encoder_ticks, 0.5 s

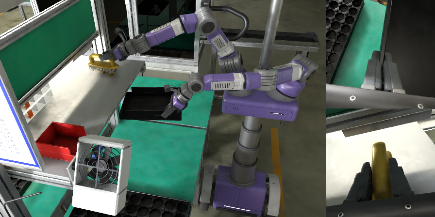R joints 0 24 -73 86 113 -20 92, 260 -780 612, -5 -92 -39, -100 5 0, 30. L joints -34 87 58 49 111 -49 -2, 397 -443 410, 11 -61 -78, -98 -17 0, 7. Torso joints 411. Camera 1401 -167 1234, -77 -22 -60, -25 97 -3
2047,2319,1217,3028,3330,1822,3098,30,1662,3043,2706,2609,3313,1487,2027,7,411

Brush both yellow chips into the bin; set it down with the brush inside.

2054,2356,986,3107,3298,2283,3079,0,1636,3020,2710,2613,3320,1461,2056,0,411
